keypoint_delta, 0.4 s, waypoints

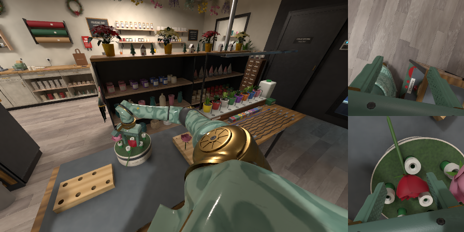R -234 471 464, -7 100 0, -98 -7 16, 64. L -397 284 -190, -29 94 -20, -56 0 83, 71. Base. Head -66 32. Camera 616, 0 54 84, 100 0 0

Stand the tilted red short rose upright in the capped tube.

R498531500499500499499499499 L500500500501500500501500500 B500500500 E500500
